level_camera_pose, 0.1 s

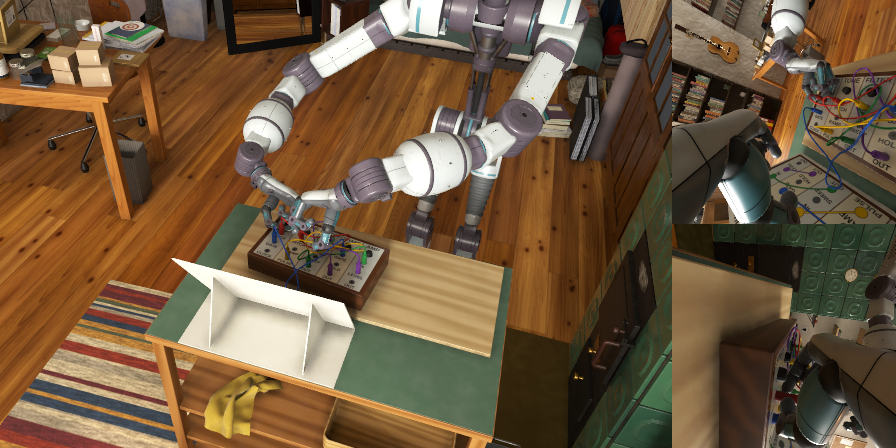R -108 1152 1289, -3 46 -89, 99 -7 -7, 0, tips 21 43 133, 27 70 136, 9 56 78. L -35 994 1083, -36 87 -35, 69 0 -72, 35, tips 23 -20 140, 23 -96 141, 9 -54 93. Base. Camera 2044, 3 66 75, 100 -4 0
R473788572497546411599493493000t500500500i500500500m500500500 L491748521464587465569500428035t500500500i500500500m500500500 B500500500

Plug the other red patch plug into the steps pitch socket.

R473784575497546411599493493000t501499500i500501500 Lt499500500
